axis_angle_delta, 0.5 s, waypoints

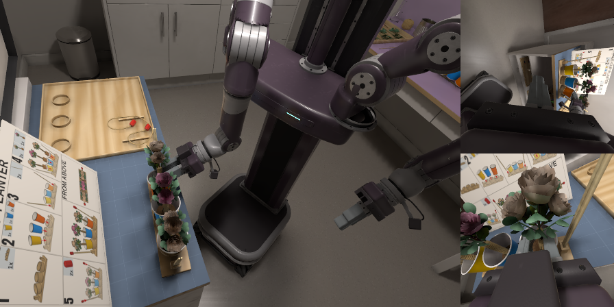R 443 -135 109, 80 -39 -45, -52 -83 -20, 26. L 246 327 180, 64 -31 -70, 45 -59 67, 0. Base. Camera 729 242 762, -58 -34 -75, -64 76 15

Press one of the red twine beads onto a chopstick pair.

right position: -3.8 1.2 2.3; rotation: 0.67 0.27 -0.69 2.5
left position: 0.0 0.0 0.0; rotation: 0.92 -0.38 -0.02 0.1
base: 0.0 0.0 0.0
